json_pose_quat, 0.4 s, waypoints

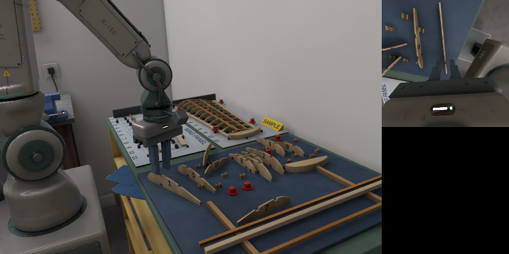R 323 -38 64, -3 2 -100, -92 -38 2, 22. Base. Camera 161 -663 387, 34 88 -34, 92 -39 -7
{"arm": {"position": [0.323, -0.038, 0.064], "rotation": [0.001, 0.831, -0.556, -0.017], "gripper": 0.022}, "base": [0.000, 0.000, 0.000]}

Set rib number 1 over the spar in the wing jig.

{"arm": {"position": [0.323, -0.038, 0.050], "gripper": 0.013}}
